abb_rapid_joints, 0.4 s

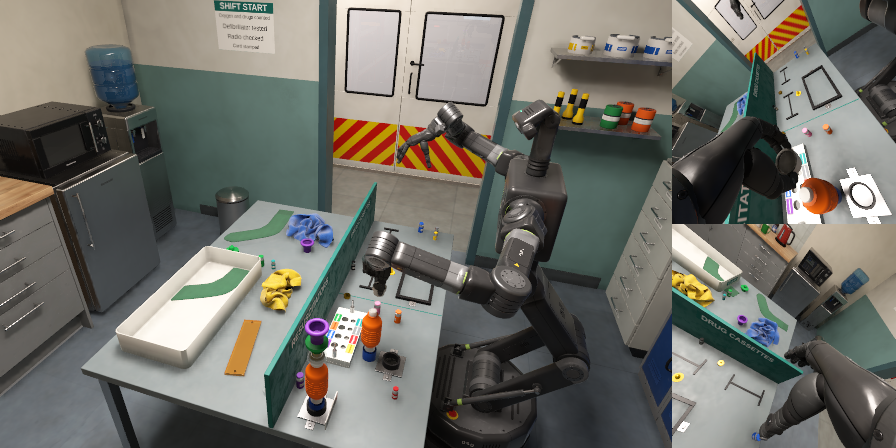R joints 100 38 -59 118 75 -110 71, 417 -130 391, 0 0 -100, 100 0 0, 96, tips 15 -12 123, 21 106 124, 4 106 125, -13 107 122, -28 104 102. L joints 54 85 -39 84 121 -91 -71, 374 477 245, 1 0 -100, -30 96 0, 33, tips 15 -22 124, 24 -70 125, 6 -71 125, -10 -43 56, -22 -42 51. Torso joints 311. Base. Camera 171 1434 1009, 29 -81 -50, -94 -35 3
T_ROB_R: MoveAbsJ [99.9,37.9,-59.5,117.8,74.6,-110.2,71.1], vmax, fine, tool0;
T_ROB_R: g_MoveTo 96.0;
T_ROB_R: Set_thumb [14.9,-12.0,123.1];
T_ROB_R: Set_index [21.1,105.6,124.2];
T_ROB_R: Set_middle [3.9,106.3,125.3];
T_ROB_R: Set_ring [-12.5,106.7,121.6];
T_ROB_R: Set_little [-28.1,104.4,102.2];
T_ROB_L: MoveAbsJ [53.6,84.8,-39.2,84.5,121.1,-91.0,-70.8], vmax, fine, tool0;
T_ROB_L: g_MoveTo 32.9;
T_ROB_L: Set_thumb [15.2,-22.3,124.2];
T_ROB_L: Set_index [23.8,-69.8,125.4];
T_ROB_L: Set_middle [6.2,-70.6,124.8];
T_ROB_L: Set_ring [-10.1,-42.5,55.9];
T_ROB_L: Set_little [-22.1,-42.4,50.9];
Set_torso [311.0];
Set_base [0.0,0.0,0.0];

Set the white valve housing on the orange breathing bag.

T_ROB_R: MoveAbsJ [99.9,38.0,-59.4,117.8,74.6,-110.2,71.0], vmax, fine, tool0;
T_ROB_L: MoveAbsJ [53.5,83.0,-38.6,74.0,118.7,-95.4,-78.1], vmax, fine, tool0;
T_ROB_L: g_MoveTo 18.3;
T_ROB_L: Set_thumb [16.2,-35.5,121.3];
T_ROB_L: Set_index [22.7,-62.5,123.6];
T_ROB_L: Set_middle [6.2,-64.4,123.0];
T_ROB_L: Set_ring [-10.2,-42.8,55.7];
T_ROB_L: Set_little [-21.7,-42.4,50.7];
Set_base [0.1,0.0,0.0];
